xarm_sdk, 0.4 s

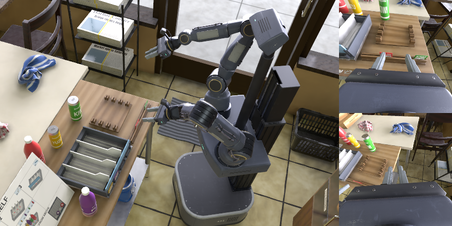R 416 -352 1078, 81 -12 -57, -15 -99 -1, 16. L 450 -95 908, 76 -40 -52, -46 -89 0, 57. Base. Camera 656 1017 2383, -17 -59 -79, -98 18 8
right.set_servo_cartesian([416.1, -352.5, 1077.8, -179.4, -55.0, -9.1])
right.set_gripper_position(126)
left.set_servo_cartesian([449.7, -95.5, 908.4, -179.7, -58.8, -27.8])
left.set_gripper_position(440)
base.move(0.0, 0.0, 0.0)

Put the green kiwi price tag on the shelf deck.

right.set_servo_cartesian([415.9, -352.9, 1077.9, -179.4, -55.0, -9.1])
left.set_servo_cartesian([412.6, -180.4, 902.7, -179.8, -59.3, -28.3])
base.move(-0.1, -0.1, 0.0)
